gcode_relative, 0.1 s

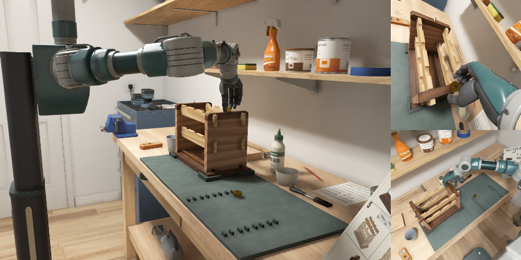R 599 -111 282, -1 0 -100, 65 76 0, 46, tips 14 16 124, 21 78 125, 4 77 126, -12 78 122, -28 80 109. Base. Camera -15 -1171 448, 41 89 -21, 91 -42 1

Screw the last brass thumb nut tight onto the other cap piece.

G91 G1 X-0.7 Y-1.7 Z8.5 A0.0 B0.0 C0.0 S46.3
